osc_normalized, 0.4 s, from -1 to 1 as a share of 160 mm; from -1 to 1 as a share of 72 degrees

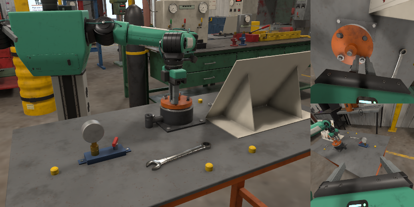R 445 -81 336, 47 70 -53, 82 -58 -4, 110. L 494 522 106, 1 0 -100, 96 28 1, 18. Base. Camera 1394 374 426, -94 8 -35, 9 100 -2

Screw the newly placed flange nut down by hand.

[0.000, 0.000, 0.000, 0.000, 0.000, 0.000, -1.00, 0.002, 0.001, -0.001, 0.011, -0.002, -0.640, 0.76, 0.000, 0.000, 0.000]
